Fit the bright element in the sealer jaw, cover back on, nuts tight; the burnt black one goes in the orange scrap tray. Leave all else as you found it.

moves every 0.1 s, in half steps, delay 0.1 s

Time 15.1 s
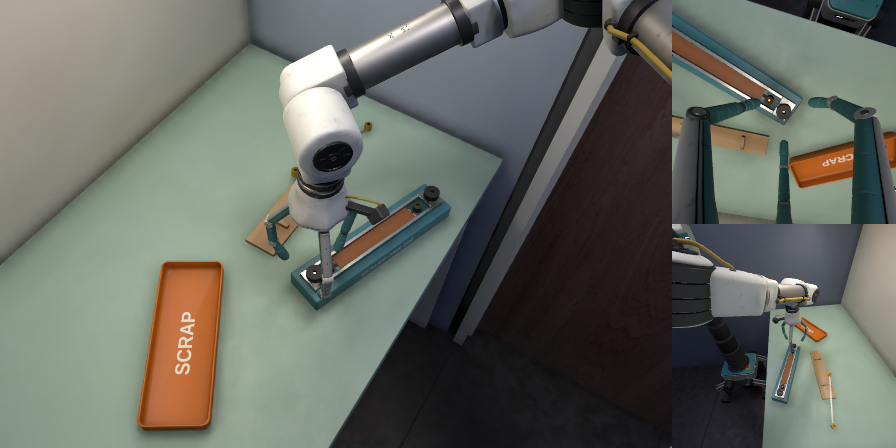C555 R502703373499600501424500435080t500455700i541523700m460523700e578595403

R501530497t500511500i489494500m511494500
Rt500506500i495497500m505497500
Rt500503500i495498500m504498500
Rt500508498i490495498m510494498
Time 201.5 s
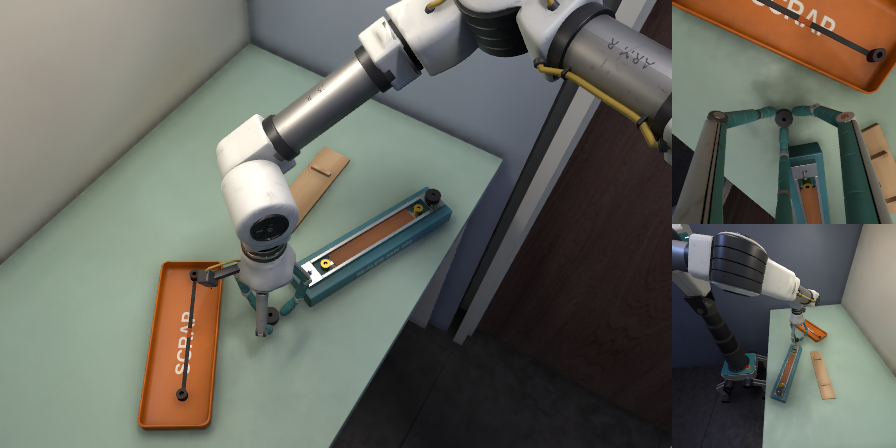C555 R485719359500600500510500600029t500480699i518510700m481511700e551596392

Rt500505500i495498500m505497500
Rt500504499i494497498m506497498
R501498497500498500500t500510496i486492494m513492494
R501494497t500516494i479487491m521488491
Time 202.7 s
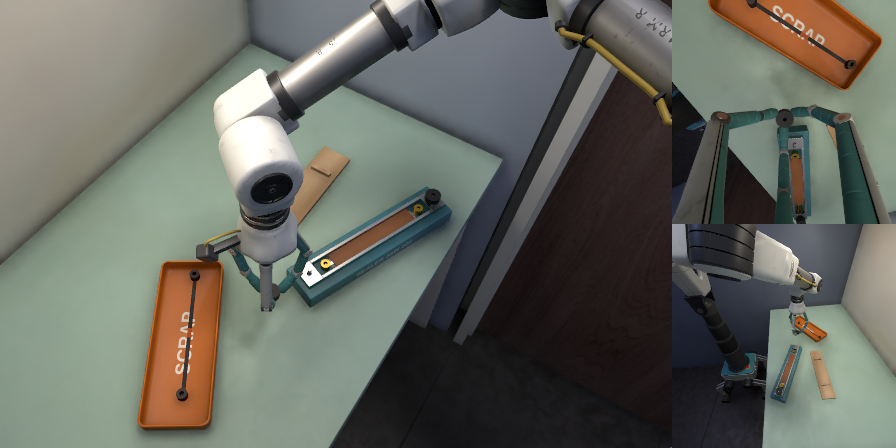C555 R486700360500600500493500600021t500484698i515509700m485508699e557585396

R546482542499366498500
R546490542500364500500i479487491m521490492e554494522
R545492540500368500500e551490521
R542494538500376500500
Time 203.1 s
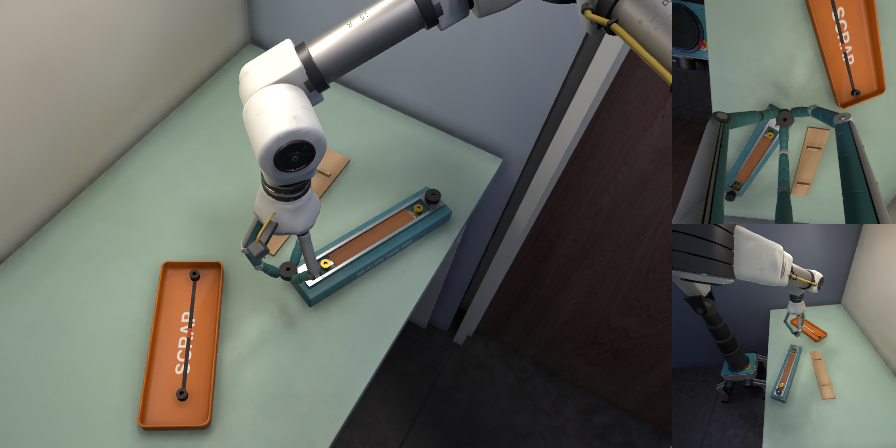C555 R493696367500600500432500573021t500484698i515509700m485509699e566584400

R536494532502396499500
R527496525502418499500
R517496513502448499500
hold
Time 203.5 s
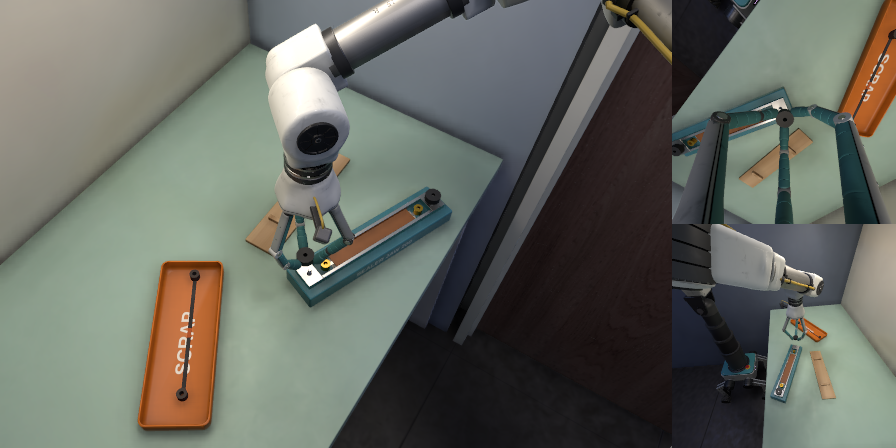C555 R499696373500600500402500522021t500484698i515509700m485509699e573583402

hold
R501498497500496500500
hold
hold
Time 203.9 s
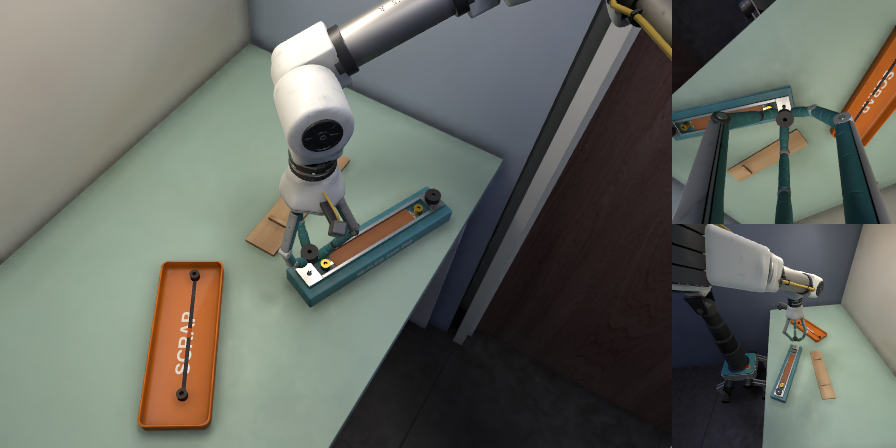C555 R500696374500600500401500510021t500484698i515509700m485509699e574583403

hold
R500520500
R501542502
R501558502
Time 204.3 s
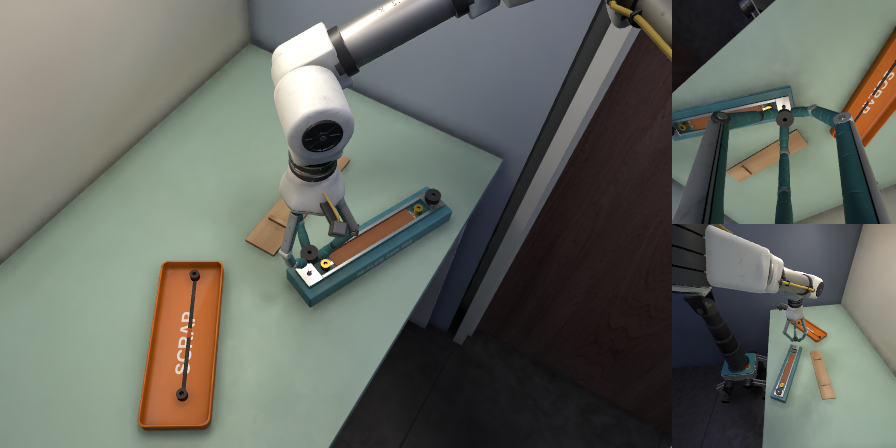C555 R500697374500600500401500510021t500484698i515509700m485509699e574583403

R503560501
R502550499
R501540497
R501524497
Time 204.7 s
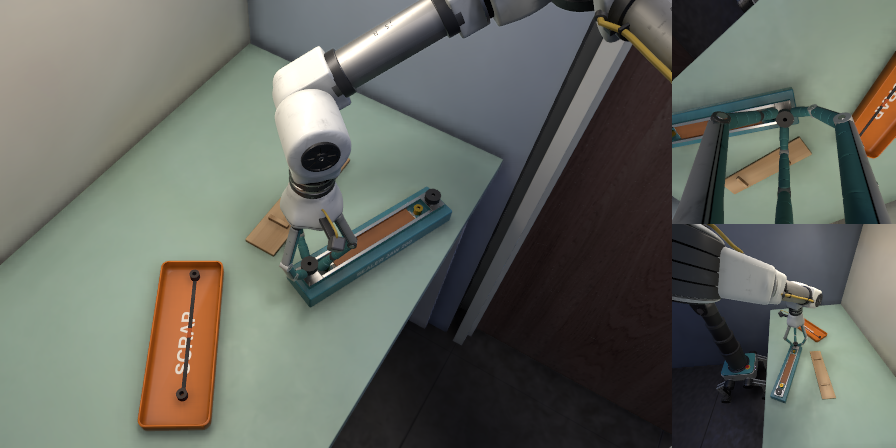C555 R500706375500600500400500510021t500484698i515509700m485509699e572588402

hold
hold
hold
R501500497500520500500
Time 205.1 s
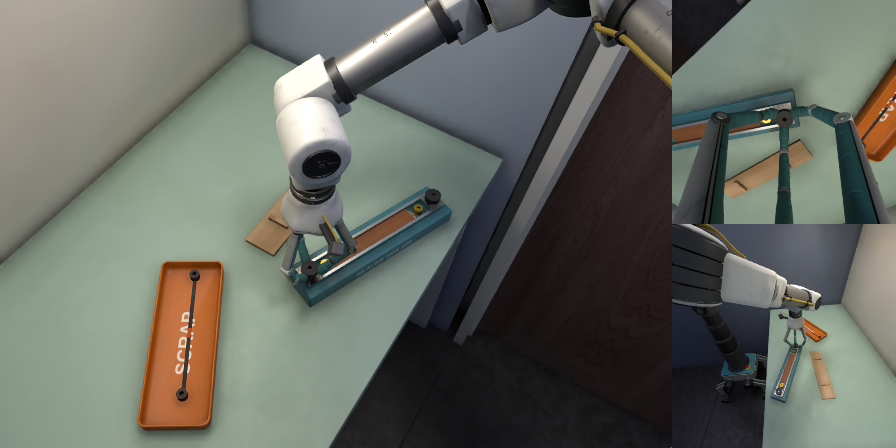C555 R500708375500600500401500510021t500484698i516508699m485509699e571590402

R501500497500544500500e500500500
R501500497500582500500i478489490m520490492
R499500498500616500500
R499500498500640500500e500502500
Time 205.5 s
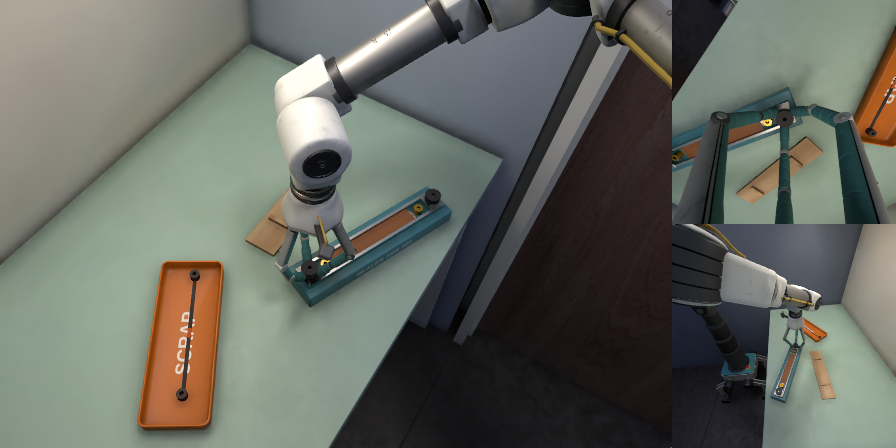C555 R500708375500600500406500535021t500484698i516508699m486509699e571589402

R499500498500652500500
R499498498500656500500e500498500
R499500498500658500500
R499500498500658500500
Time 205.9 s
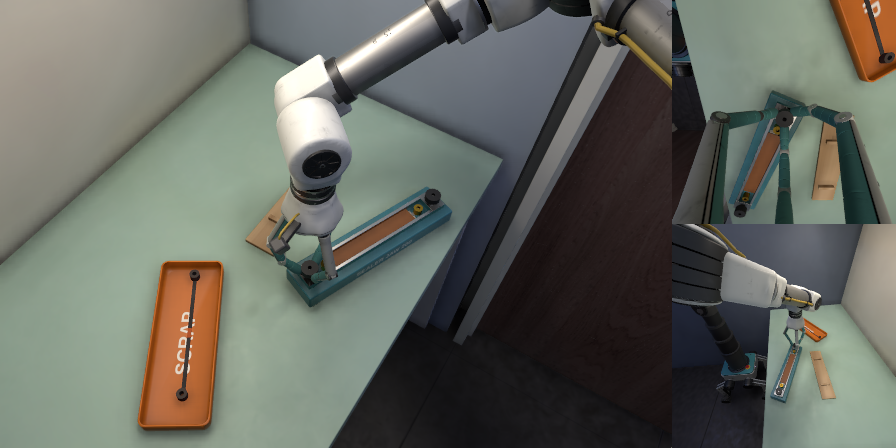C555 R500708374500600500460500592021t500484698i516508699m486509699e571589402

R499500498500658500500e500502500
R499500498500658500500
R500500500500658500500
R502500499500658500500t501514496i477490492m519489493e500498500
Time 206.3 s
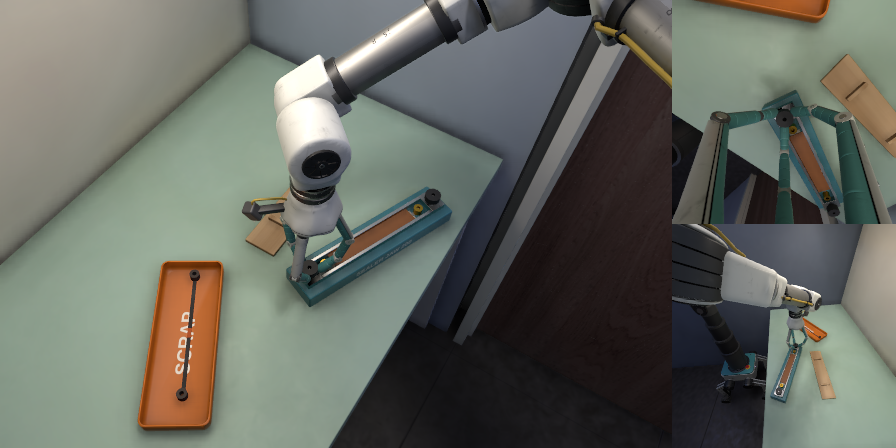C555 R500709374500600500543500590021t500484698i516508699m486509699e571589402

R502500499502658499500
R502500499502656499500
R502500499500656500500
R502500499500658500500e500500500
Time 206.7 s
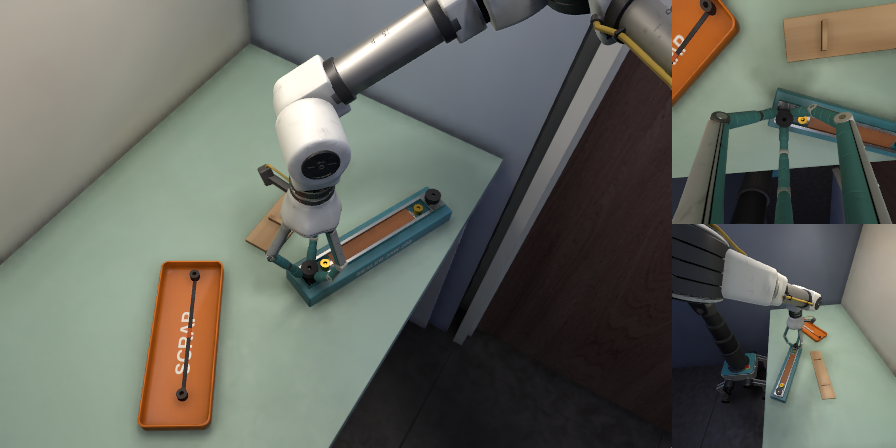C555 R500709374500600500596500528021t500484699i515508699m485508699e571589402

R502500499500658500500
R502500499500658500500
R504500499500658500500
R504500499500658500500e500500500
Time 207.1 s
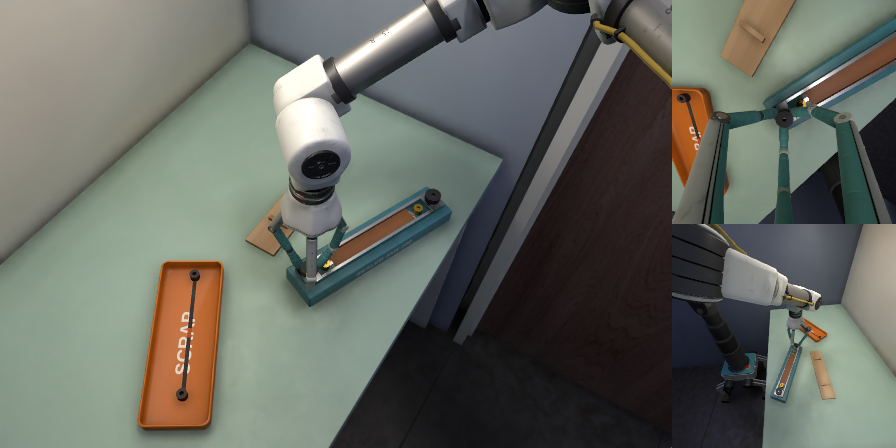C555 R500709375499600500585501447021t500484699i515509699m485508699e571588402

R504500499499658498500
R503500497499658498500
R503500497499658498500e500500500
R503500497500658500500t501514495i478488491m521491492
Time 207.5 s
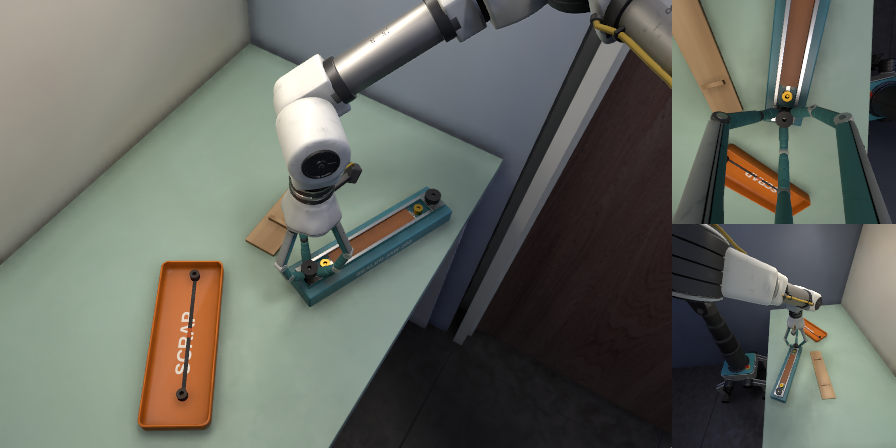C555 R500709375500600500516500401021t500484699i515509699m485508699e571588402

R503500497500654500500
R503500497500642500500e500502500
R503500497500624500500
R503500497500586500500
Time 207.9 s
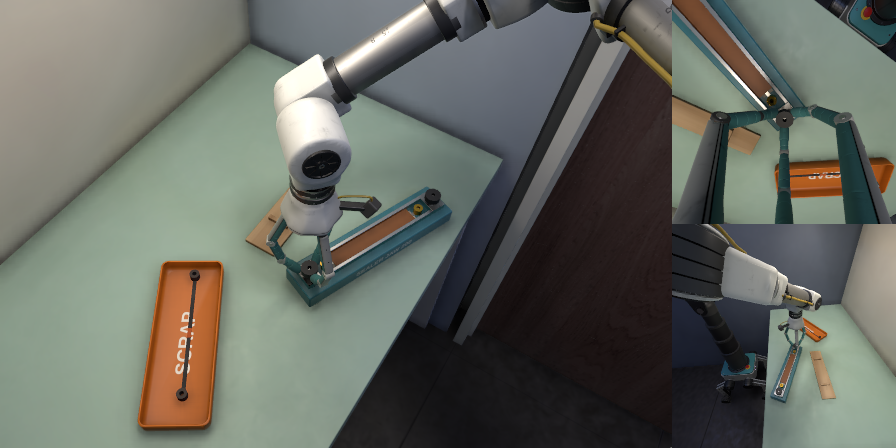C555 R500709375499600500440500420021t500484698i515509699m485509699e570588402

hold
hold
hold
hold
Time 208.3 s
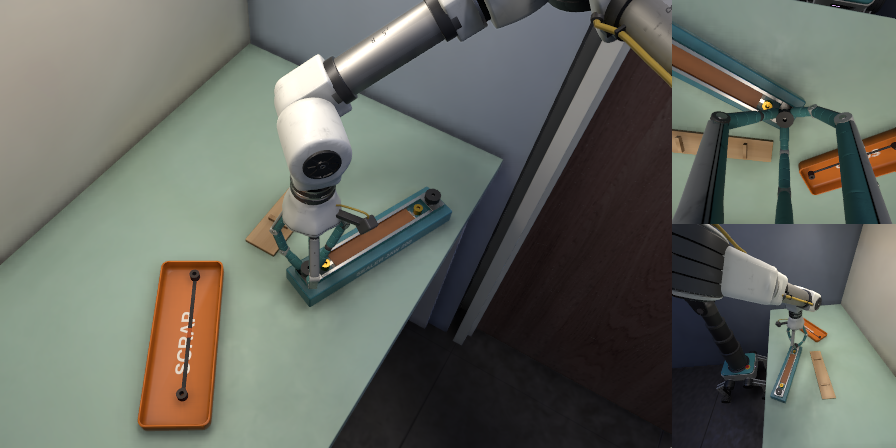C555 R500709375499600500419500441021t500484698i515509699m485509699e570588402

hold
R501498496499500498500t501510497i483491494m515491494
R501496496t500503499i494497498m505497498
R501496496499498498500t500499500i501500500m500501500
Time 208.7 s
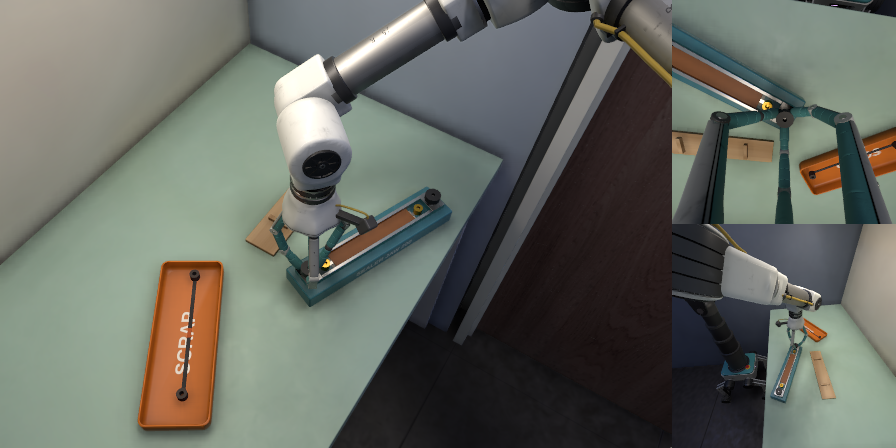C555 R500709375500600500419500441022t500484698i515509699m485509699e570588402

R501494496500496500500t500499500i501501500m499501500
R501494496500494500500t500498500i501501500m499501500
R501494497500486500500t500498500i502501500m499501500
R501496497500448500500t500495500i504502500m496503500e500498500
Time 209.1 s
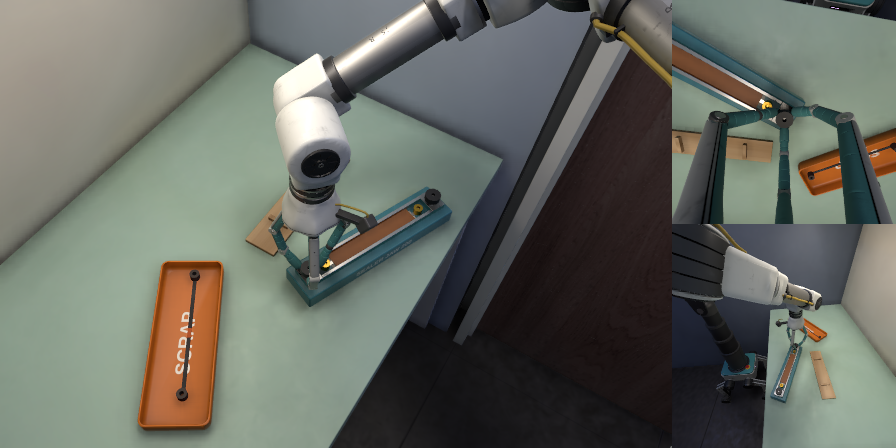C555 R500708375500600500420500440027t500482699i517510699m482511699e570588401

R501496497500402500500t500495501i504502500m495503500
R501498497501366502500t500496501m497501500
R499496498501350502500t500498501
R501498497500344500500e500504500
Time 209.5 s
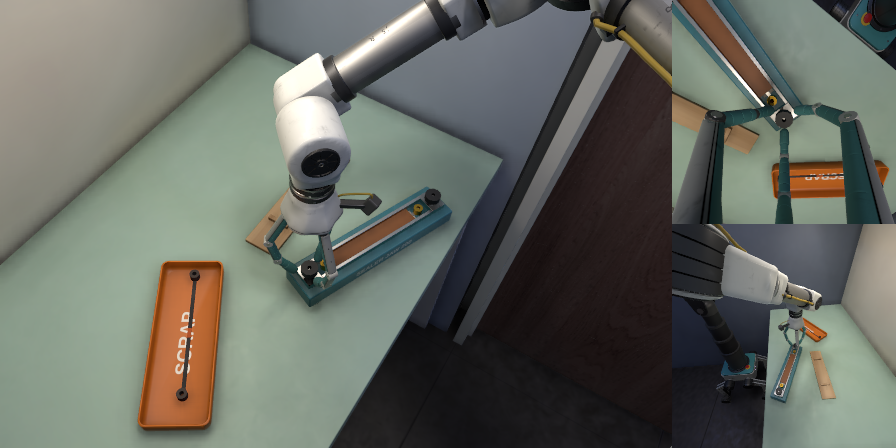C555 R500708375500600500459500409037t500476699i521512699m478513700e570587401

R501498497500340500500t500499500i501500500
R501498496500338500500
R499498496500338500500
R501498497501338502500e500504500
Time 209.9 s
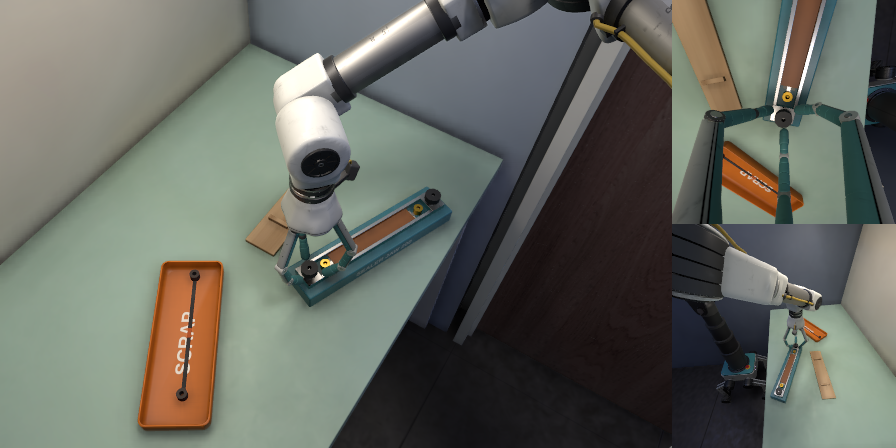C555 R500708375500600500542500409038t500475700i522512699m478513700e571588402

R501498497501340502500
R501496497501340502500
R501496497500338500500
R501498497500338500500e500504500
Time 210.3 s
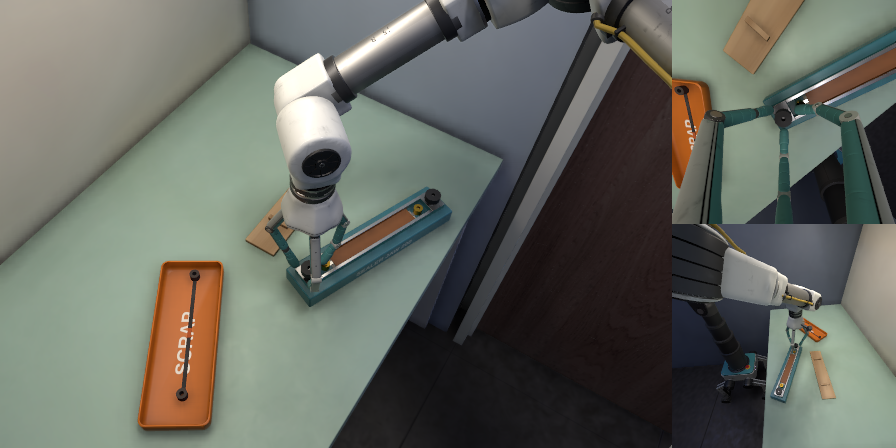C555 R500708375500600500596500473038t500475700i522512699m478513700e571588402

R499498498500338500500
R499498496500338500500
R501496497500338500500
R501498497500340500500e507504502
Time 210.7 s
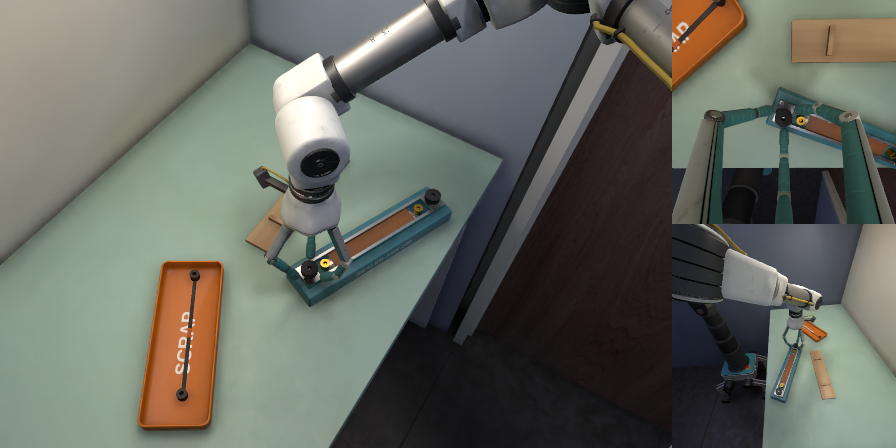C555 R500708375500600500582500557038t500475700i522512699m478513700e571588402

R501498497501340502500
R501498497501340502500
R501498497500338500500e500502500
R501498497500338500500
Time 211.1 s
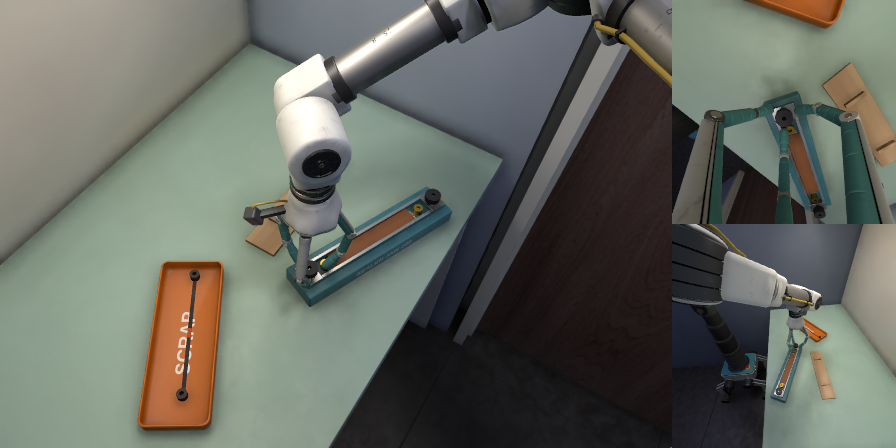C555 R500708375500600500510500599038t500475700i522512699m478513700e571589402

R499496498500338500500
R499496498500338500500e500502500
R501496497500342500500
R501498497500354500500
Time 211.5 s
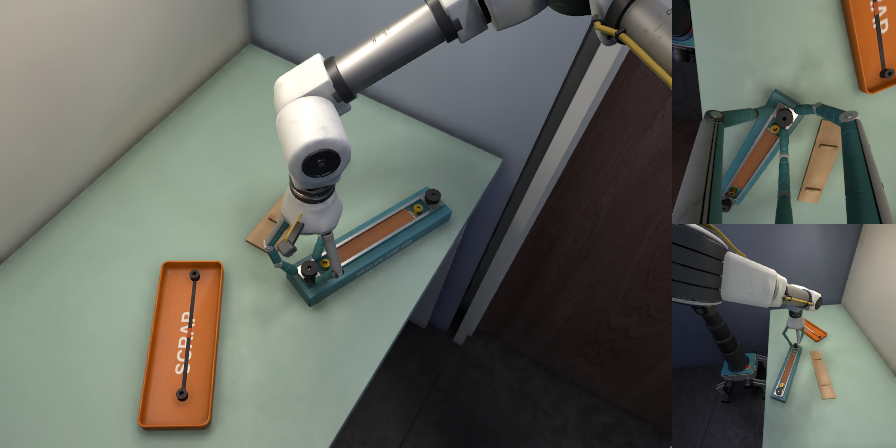C555 R500708375500600500431500572038t500475700i522512699m478513700e571589402

R501498497500372500500
R501498497500412500500
R501498497500450500500
hold
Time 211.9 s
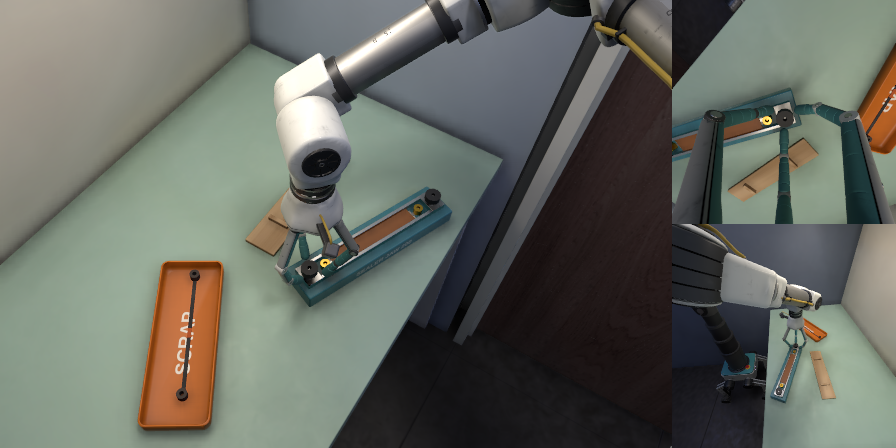C555 R500708375500600500401500516038t500475700i522512699m478513700e572589402

hold
hold
hold
Rt500503500i498499500m502498500
R499498496500502500500t500505500i496498500m504497500
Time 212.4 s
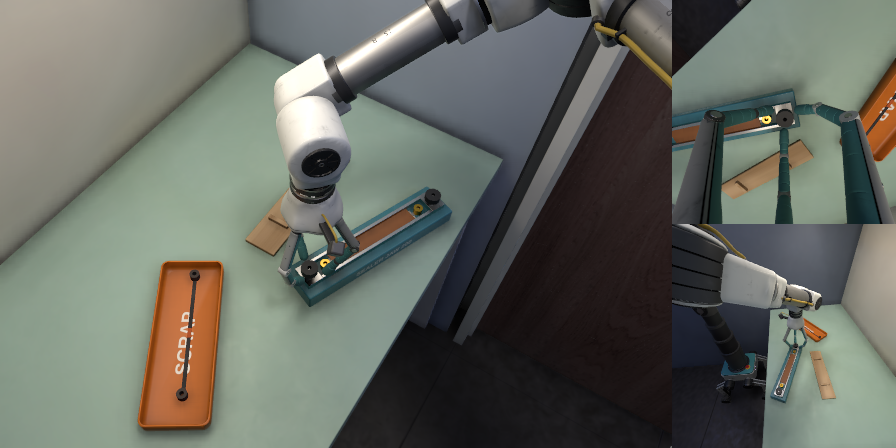C555 R500708375500600500401500511038t500475700i522512699m478513700e572590402

R497498497500506500500t500505500m504497500
R497498497500508500500t500505500i496498500m504498500
R499498496502512499500t500505500i496498500m504498500
R499498498502522499500t500505500i496498500m505498500
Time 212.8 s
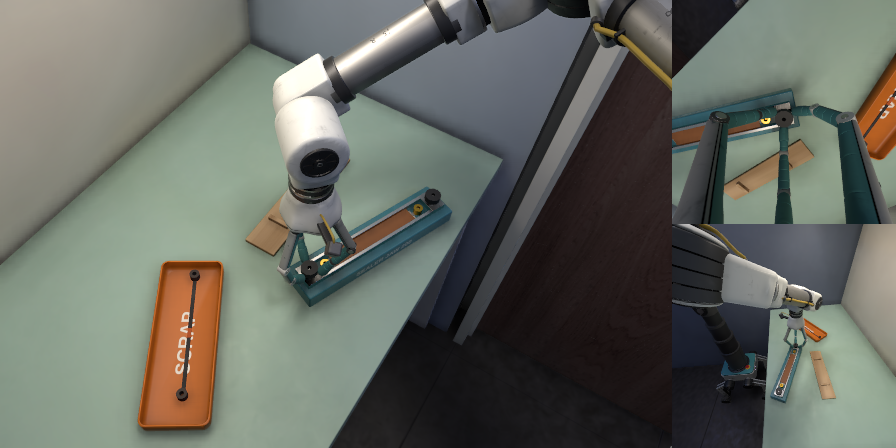C555 R500708375500600500401500514026t500481700i517510699m483510700e571590402

R499498498500560500500t500500499i496498500m501500500e500496500
R499498496500602500500t500505498i495497498m505496498
R499498496500634500500t500512496i487493495m513492495
R501498497500650500500t500517495i483491493m518489493
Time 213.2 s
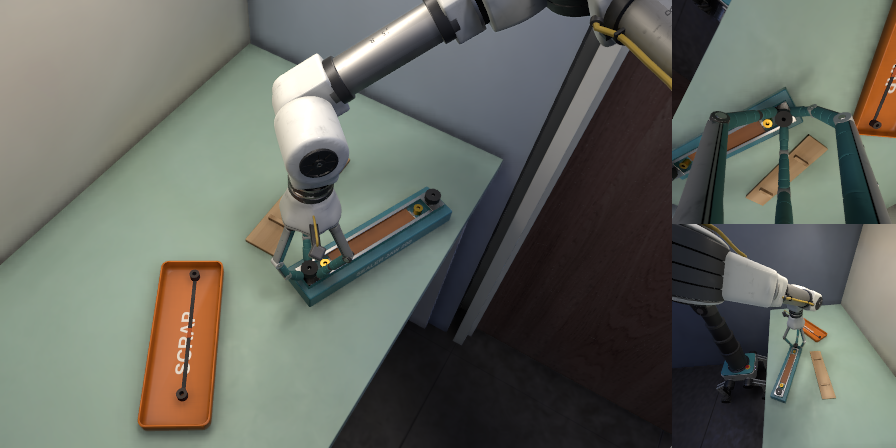C555 R500708375500600500411500546024t500482699i515508699m484509700e571589402

R501498497503658501500t500513496i487493495m515492494e500498500
R499496498503660501500t500514495i485491494m517491493
R499496498502660499500t500515495i483490493m518489493
R499496498500660500500t500517494i480489492m520488492
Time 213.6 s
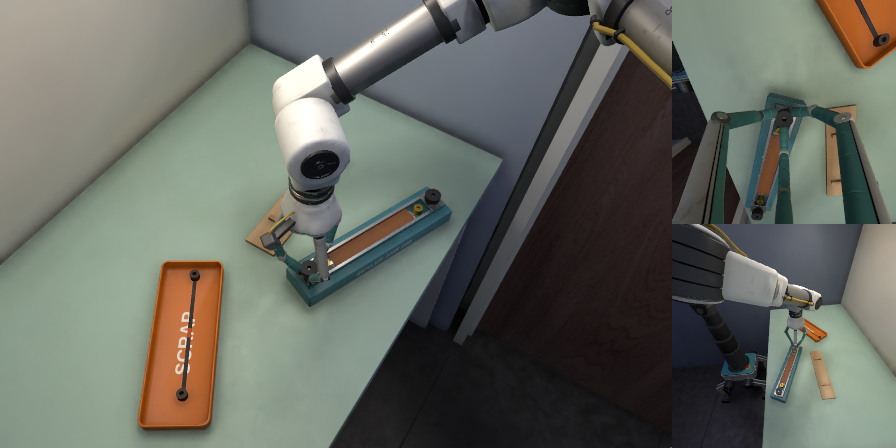C555 R500709375500600500475500597022t500484699i515509699m485509699e571589402

R499496498500662500500e500500500
R501496497500662500500i480488492
R501496497500662500500t500516495
R501498497500660500500e500498500
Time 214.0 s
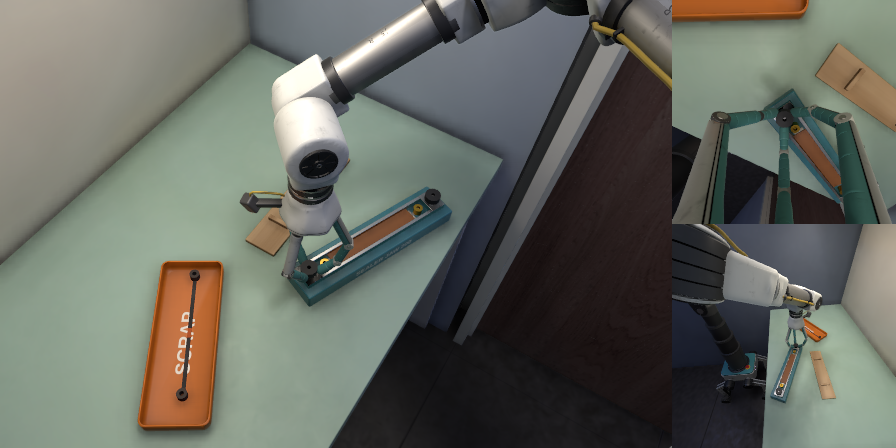C555 R500709375500600500558500582021t500484699i515509699m485509699e570589401

R501498497500660500500
R501496497502660499500
R501498497502662499500
R501498497502662499500e500500500
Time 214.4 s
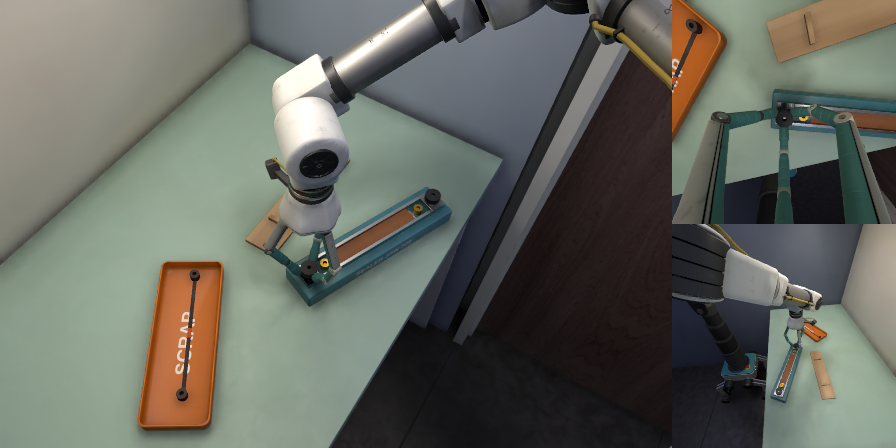C555 R499709375500600500600500509021t500484699i515508699m485509699e570588401

R501498497500662500500
R501496497500660500500
R501498497500660500500e500500500
R503498497500660500500
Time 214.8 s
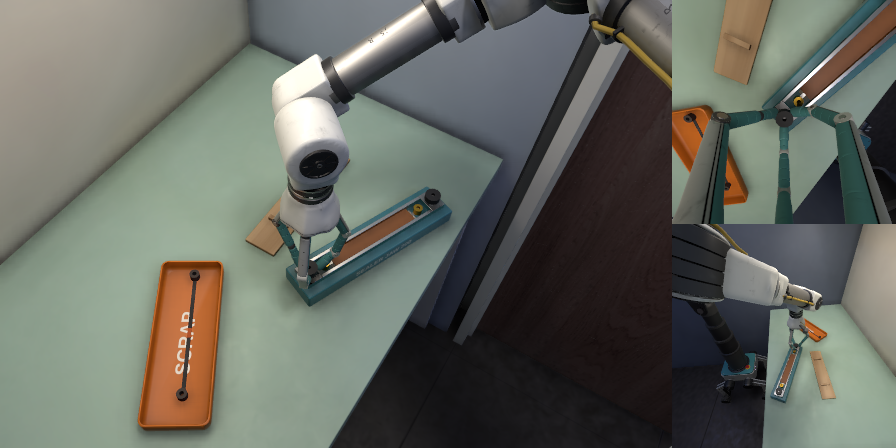C555 R499709375500600500572500430021t500484699i515508699m485509699e570588401

R503498495500662500500
R503498495500662500500e500500500
R501498496500662500500
R501496497500658500500
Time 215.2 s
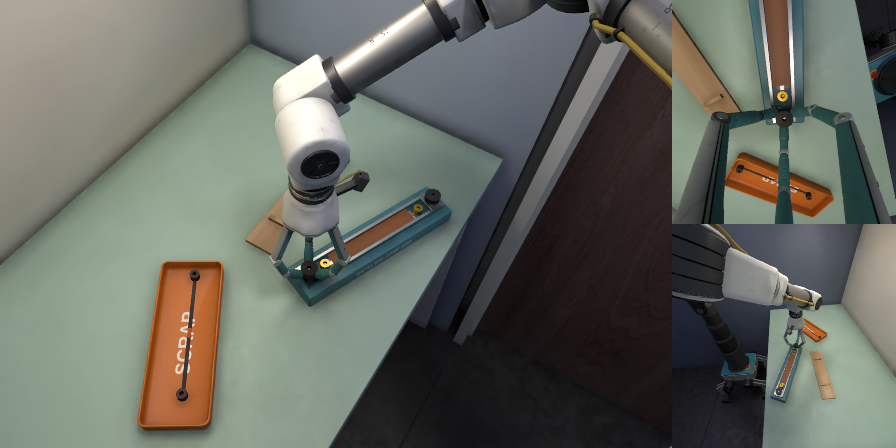C555 R500709375500600500493500400021t500484699i515508699m485509699e570588401

R501496496500646500500e500500500
R501498496500628500500
R501498496500588500500t500513496i482490493m516489493
R501496496500550500500t500511497i486492495m513491495
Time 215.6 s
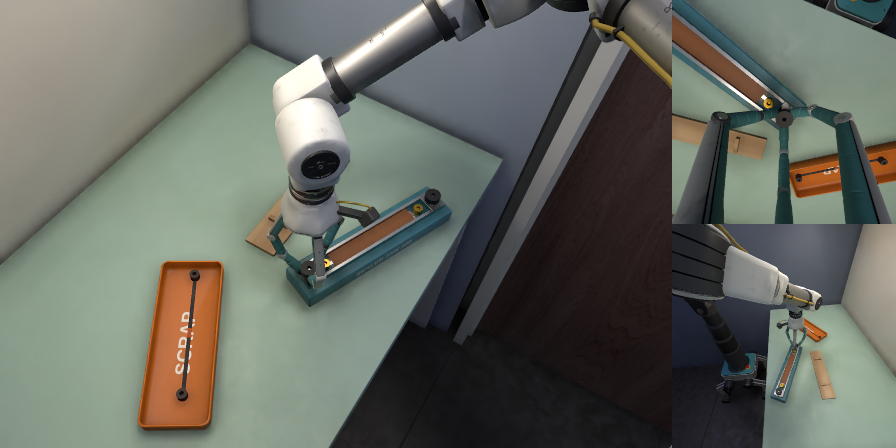C555 R500709375500600500426500433021t500484699i515508699m485508699e570588401

Rt500513496i484491494m516490494
Ri483490493m517490493
Rt500515496i482490493m518490493
Rt500516495i480488492m520489492
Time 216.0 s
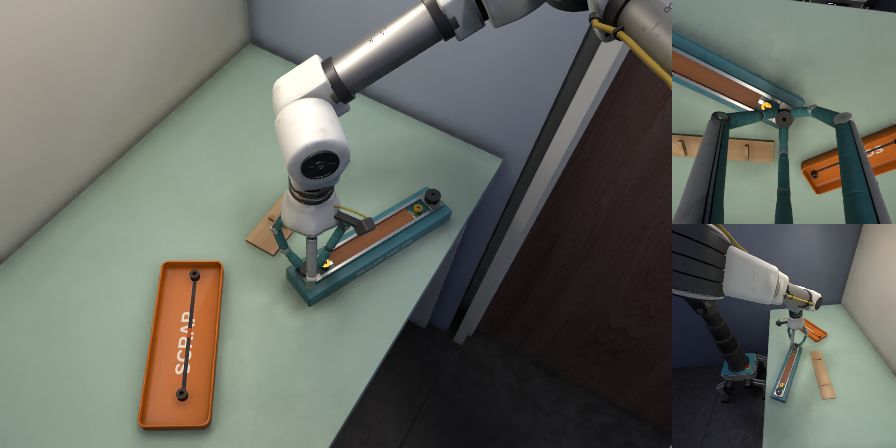C555 R500709375500600500417500444021t500483699i515508699m485508699e570587401

Rt500512496i485491494m515491494
Rt500504498i495497498m505497498
Rt500499500i501500500m499500500
R501496497500498500500t500499500i501501500m499501500
R501496497500496500500t500499500i502501500m499501500
R499496498500494500500t500498500i502501500m498501500
R499496498500486500500t500494500i505503500m495503500
R501496497500448500500e500500500
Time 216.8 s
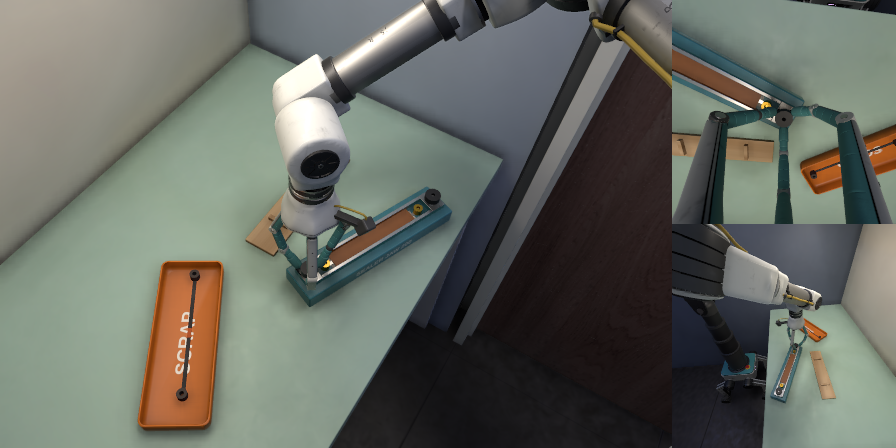C555 R500708375500600500418500443027t500480699i517510699m482509699e570587401

R501498497500402500500m497502500
R501498497500366500500
R501498497500348500500
R501498497500342500500e500504500
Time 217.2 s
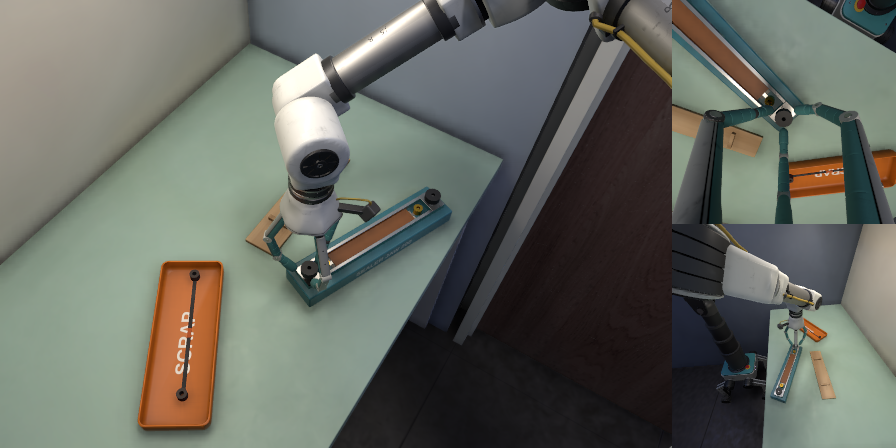C555 R500708374500600500447500415038t500475699i522512699m478512700e570587401

R501498497500340500500
R501498497501338502500
R499496498501338502500
R501498497501338502500e507504502
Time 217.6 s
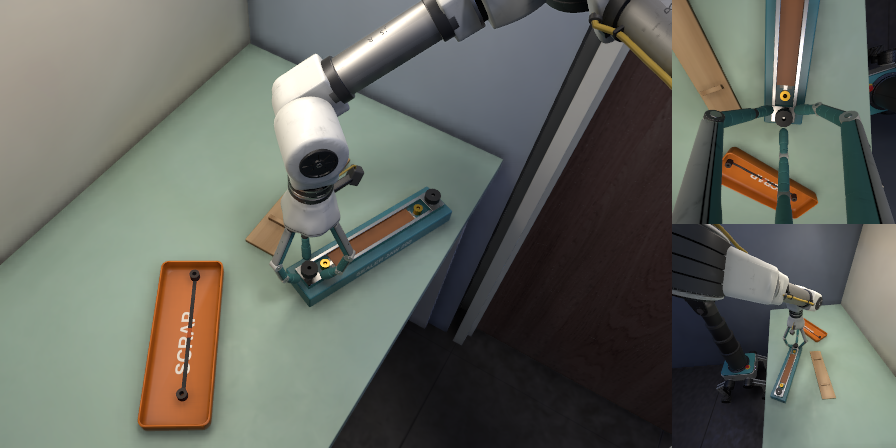C555 R500708375500600500529500404038t500475699i522512699m478512700e570588401

R501498497500338500500
R499498498500338500500
R499498498500338500500e503502501
R499496498501338502500
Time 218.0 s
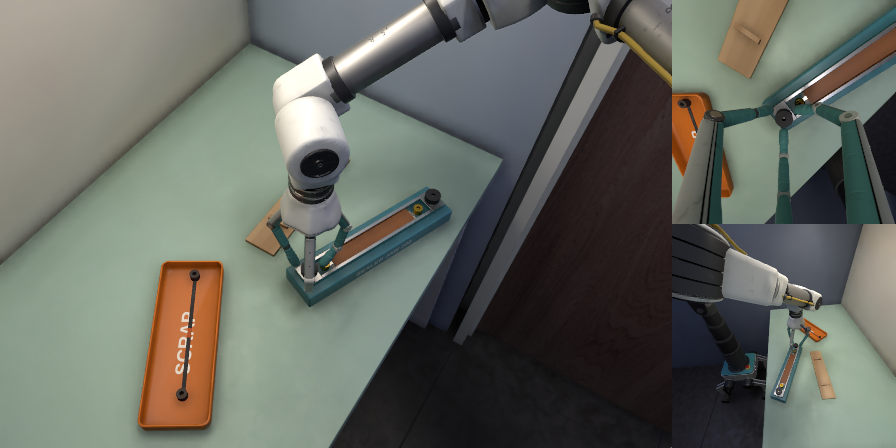C555 R500708375500600500592500461038t500475699i522512699m478512700e570588401

R501496497501336502500
R501496496500336500500
R501498497500338500500e500502500
R501498497500338500500
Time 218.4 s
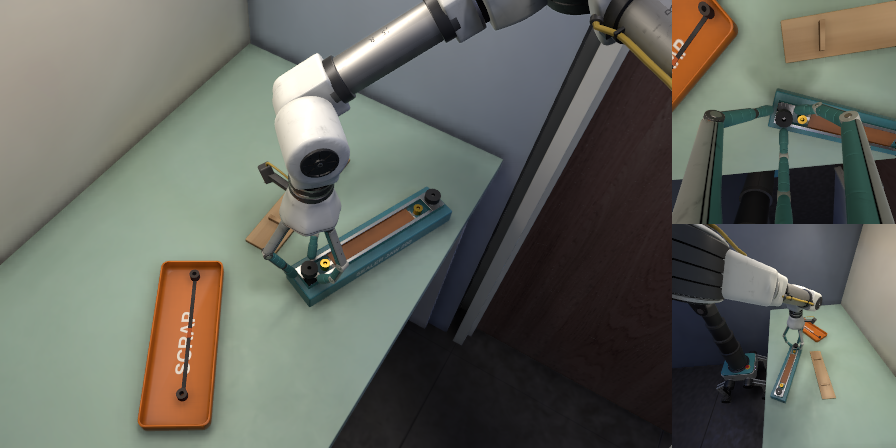C555 R500708375500600500589500546038t500475699i522512699m478512700e571589402

R501498497500338500500
R501498497500338500500
R501498497500338500500e507504502
R501498497500338500500
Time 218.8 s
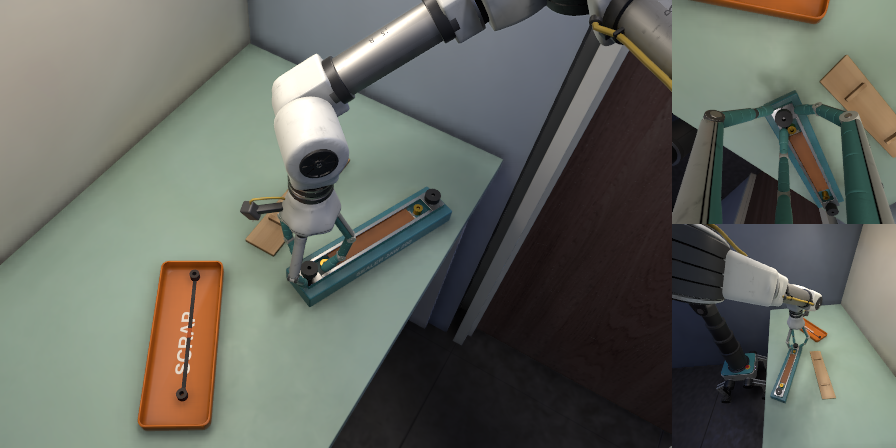C555 R500708375500600500522500598038t500475699i522512699m478512700e571589402

R501496497500338500500
R501498497500336500500e500502500
R501498497500340500500
R499498496500352500500
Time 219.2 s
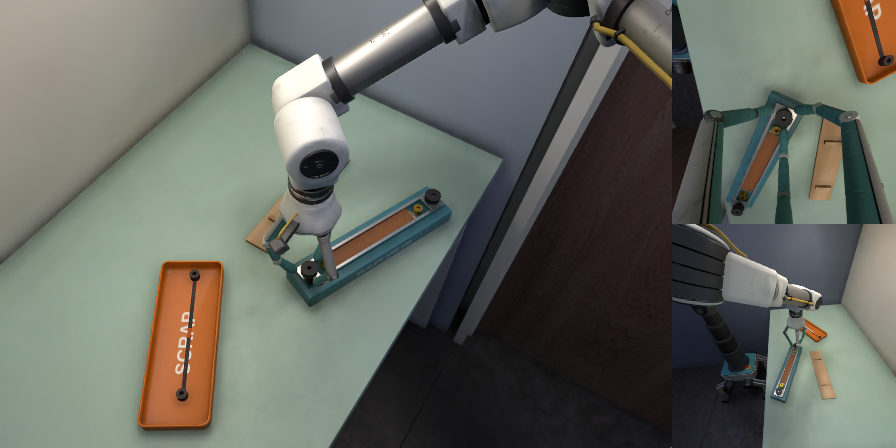C555 R500708375500600500439500580038t500475699i522512699m478512700e571589402

R499496496500372500500
R501496497500412500500
R501498497500450500500
R501498497
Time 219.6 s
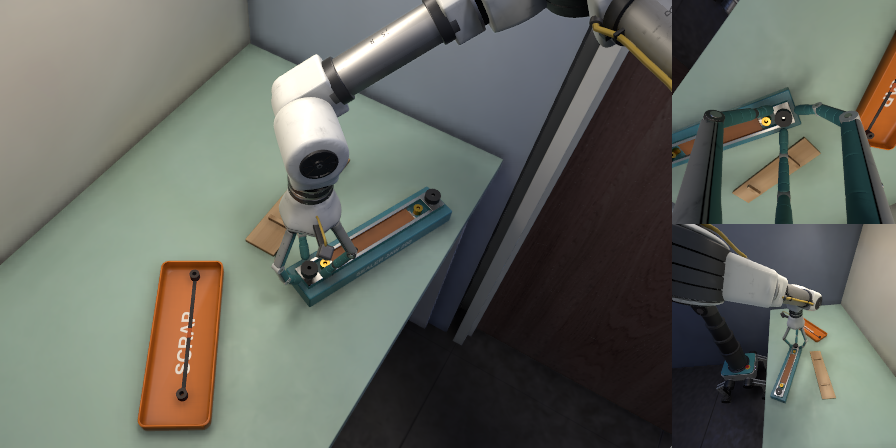C555 R500708375500600500402500520038t500475699i522512699m478512700e571590402

hold
hold
hold
Rt500502500i498499500m503499500
